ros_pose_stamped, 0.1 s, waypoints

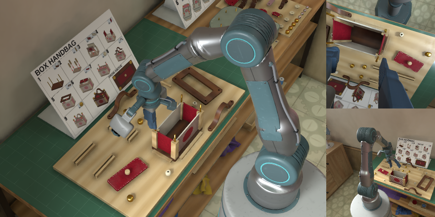R 449 102 172, 2 -9 -100, -16 98 -9, 90. Camera -260 774 1404, 45 -46 -76, -71 -70 0
pose: {position: {x: 0.4491, y: 0.1023, z: 0.1715}, orientation: {x: -0.081, y: 0.996, z: -0.046, w: 0.006}}
gripper: {position: 0.0900}

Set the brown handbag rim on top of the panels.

pose: {position: {x: 0.4524, y: 0.0911, z: 0.1904}, orientation: {x: -0.081, y: 0.996, z: -0.040, w: 0.005}}
